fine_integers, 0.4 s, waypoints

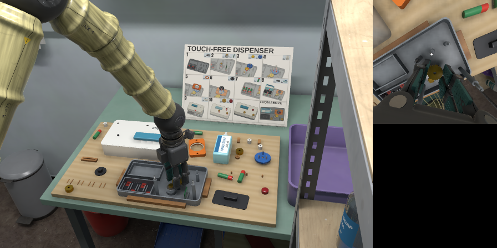R 541 -596 72, 0 0 -100, -82 -57 0, 31. Base. Camera -252 -736 866, 80 10 -59, 6 -99 -8
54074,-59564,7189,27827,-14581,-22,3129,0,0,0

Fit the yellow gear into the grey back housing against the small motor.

54110,-59630,6383,27936,-14484,85,2120,65,1,-1
